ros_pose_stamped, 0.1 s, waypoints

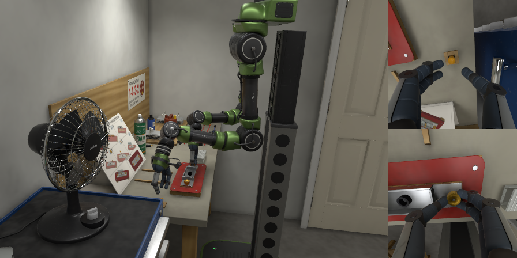R 298 22 50, -1 0 -100, 2 -100 0, 13, tips 0 -15 145, 12 17 146, -12 13 146. L 387 376 85, 0 0 -100, 28 96 0, 34, tips 0 26 145, 12 -25 147, -12 -26 146. Base. Camera 139 1495 700, 10 -95 -30, -99 -12 4
right_pose: {position: {x: 0.2980, y: 0.0219, z: 0.0498}, orientation: {x: 1.000, y: 0.009, z: -0.006, w: 0.001}}
right_gripper: {position: 0.0132}
right_thumb: {thumb_x: 0.0000, thumb_y: -0.0152, thumb_z: 0.1446}
right_index: {index_x: 0.0115, index_y: 0.0170, index_z: 0.1463}
right_middle: {middle_x: -0.0115, middle_y: 0.0131, middle_z: 0.1456}
left_pose: {position: {x: 0.3871, y: 0.3756, z: 0.0851}, orientation: {x: -0.139, y: -0.990, z: -0.001, w: 0.001}}
left_gripper: {position: 0.0342}
left_thumb: {thumb_x: 0.0000, thumb_y: 0.0262, thumb_z: 0.1454}
left_index: {index_x: 0.0115, index_y: -0.0247, index_z: 0.1466}
left_middle: {middle_x: -0.0115, middle_y: -0.0256, middle_z: 0.1462}
base: {forward: 0.0000, left: 0.0000, turn_left: 0.000}

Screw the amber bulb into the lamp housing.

right_pose: {position: {x: 0.2982, y: 0.0215, z: 0.0497}, orientation: {x: 1.000, y: 0.011, z: -0.005, w: 0.001}}
right_gripper: {position: 0.0000}
right_thumb: {thumb_x: 0.0000, thumb_y: 0.0199, thumb_z: 0.1226}
right_index: {index_x: 0.0115, index_y: -0.0149, index_z: 0.1293}
right_middle: {middle_x: -0.0115, middle_y: -0.0130, middle_z: 0.1318}
left_pose: {position: {x: 0.3872, y: 0.3748, z: 0.0854}, orientation: {x: -0.139, y: -0.990, z: 0.001, w: 0.001}}
left_gripper: {position: 0.0348}
left_thumb: {thumb_x: 0.0000, thumb_y: 0.0261, thumb_z: 0.1454}
left_index: {index_x: 0.0115, index_y: -0.0252, index_z: 0.1459}
left_middle: {middle_x: -0.0115, middle_y: -0.0262, middle_z: 0.1461}
base: {forward: 0.0000, left: -0.0003, turn_left: 0.000}
